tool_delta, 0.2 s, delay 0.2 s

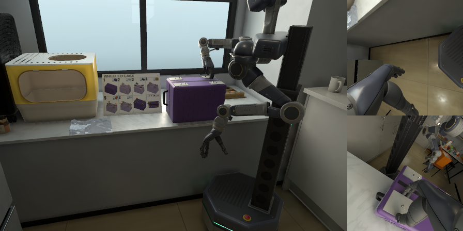R 274 439 1692, 7 99 14, 24 12 -96, 50, tips 16 12 125, 23 77 125, 7 78 124, -10 43 56, -22 42 51. L 239 688 1050, 24 86 -45, 79 -44 -43, 96, tips 15 12 123, 21 -106 124, 4 -106 125, -13 -107 122, -28 -104 102. Base. Camera 1392, 1 41 91, 100 -3 0

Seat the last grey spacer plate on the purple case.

R501499481501500500521t500493500i500512500m499512502r500498506l500498504 L500500500 B500500500
